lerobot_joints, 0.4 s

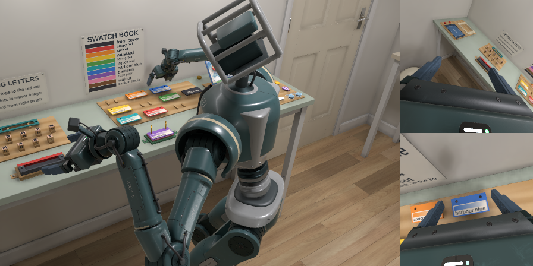R joints 93 70 -107 82 -118 54 59, 566 -540 62, 48 -33 -81, -55 -83 1, 110. L joints -14 62 65 136 77 -86 -149, 367 429 315, 88 0 -48, 9 -98 17, 110. Torso joints 375. Base. Camera -223 1080 934, 27 -79 -54, -93 -37 7
{"right_j1.pos": 93.4, "right_j2.pos": 69.7, "right_j3.pos": -107.3, "right_j4.pos": 82.3, "right_j5.pos": -118.5, "right_j6.pos": 54.1, "right_j7.pos": 59.1, "right_grip.pos": 100, "left_j1.pos": -14.0, "left_j2.pos": 61.7, "left_j3.pos": 65.1, "left_j4.pos": 135.8, "left_j5.pos": 76.7, "left_j6.pos": -86.5, "left_j7.pos": -149.3, "left_grip.pos": 100, "t1.pos": 374.7, "forward.pos": 0.0, "left.pos": 0.0, "turn_left.pos": 0.0}

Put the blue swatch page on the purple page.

{"right_j1.pos": 92.0, "right_j2.pos": 68.9, "right_j3.pos": -107.5, "right_j4.pos": 80.9, "right_j5.pos": -118.6, "right_j6.pos": 52.6, "right_j7.pos": 59.3, "right_grip.pos": 100, "left_j1.pos": -14.0, "left_j2.pos": 61.7, "left_j3.pos": 65.1, "left_j4.pos": 135.8, "left_j5.pos": 76.6, "left_j6.pos": -86.4, "left_j7.pos": -149.3, "left_grip.pos": 100, "t1.pos": 374.7, "forward.pos": -0.2, "left.pos": -0.2, "turn_left.pos": 0.0}
